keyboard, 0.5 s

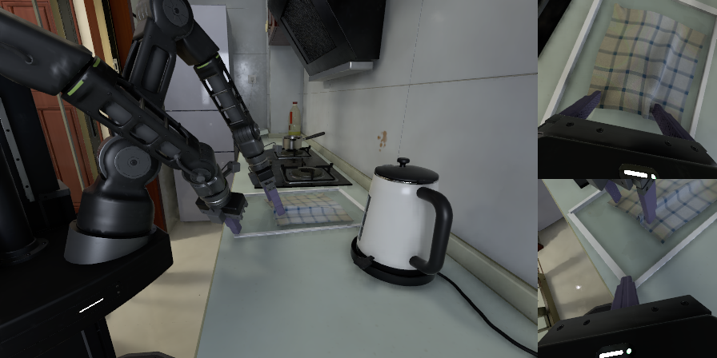R -95 343 605, 18 85 50, 94 0 -34, 0. L 18 343 770, 34 94 9, 25 0 -97, 110. Camera 1166, 0 31 95, 100 1 0

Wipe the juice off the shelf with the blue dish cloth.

L> a62 w17 q2
